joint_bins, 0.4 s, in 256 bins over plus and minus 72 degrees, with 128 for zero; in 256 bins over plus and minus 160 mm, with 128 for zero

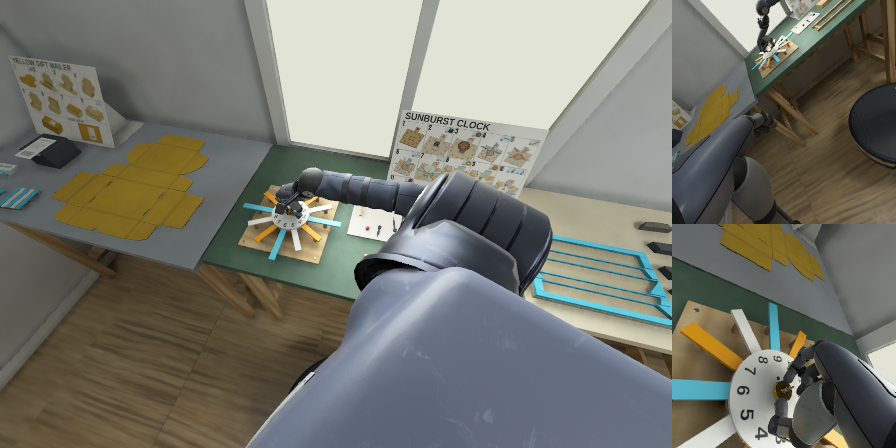R joints 5 49 -19 98 31 -52 29, 509 -377 47, 0 0 -100, 100 -7 0, 11, tips 17 28 107, 18 64 108, 6 44 65, -10 42 58, -22 41 53. L joints -46 56 51 122 103 -85 -63, 283 399 232, 0 0 -100, -35 94 0, 96, tips 15 29 113, 21 -122 113, 4 -123 115, -12 -123 111, -29 -118 91. Torso joints 788. Base. Head -54 55. Camera 92 -59 699, 34 -46 -82, -81 -59 0

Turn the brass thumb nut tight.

136 94 136 125 71 74 191 0 128 129 127 128 128 128 128 129 127 128 128 128 128 128 128 128 128 128 128 128 128 128 255 128 128 128 128 128 128 128 128 128 128 128 128 128 128 128 128 128 128 128 128 128
